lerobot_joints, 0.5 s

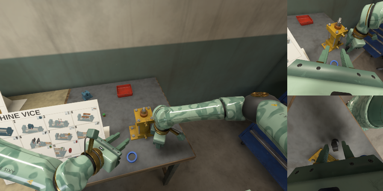R joints 69 38 -99 106 87 -86 39, 386 -156 33, 0 1 -100, -87 50 0, 42. L joints 88 32 -129 136 4 -72 -57, 366 15 174, 62 -62 -49, -70 -71 0, 36. Torso joints 399. Base. Head -13 44. Camera 127 -18 620, 71 -16 -69, -22 -98 0
{"right_j1.pos": 68.8, "right_j2.pos": 37.7, "right_j3.pos": -99.2, "right_j4.pos": 105.6, "right_j5.pos": 87.4, "right_j6.pos": -85.9, "right_j7.pos": 38.9, "right_grip.pos": 38, "left_j1.pos": 87.7, "left_j2.pos": 31.7, "left_j3.pos": -129.4, "left_j4.pos": 135.7, "left_j5.pos": 4.4, "left_j6.pos": -72.3, "left_j7.pos": -56.9, "left_grip.pos": 33, "t1.pos": 398.9, "forward.pos": 0.0, "left.pos": 0.0, "turn_left.pos": 0.0, "pan.pos": -12.7, "tilt.pos": 43.5}

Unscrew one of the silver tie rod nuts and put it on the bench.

{"right_j1.pos": 74.4, "right_j2.pos": 39.6, "right_j3.pos": -98.4, "right_j4.pos": 111.3, "right_j5.pos": 94.0, "right_j6.pos": -90.9, "right_j7.pos": 55.2, "right_grip.pos": 38, "left_j1.pos": 87.6, "left_j2.pos": 31.7, "left_j3.pos": -129.4, "left_j4.pos": 135.7, "left_j5.pos": 4.4, "left_j6.pos": -72.3, "left_j7.pos": -56.9, "left_grip.pos": 33, "t1.pos": 399.1, "forward.pos": 0.0, "left.pos": 0.0, "turn_left.pos": 0.0, "pan.pos": -12.7, "tilt.pos": 43.5}
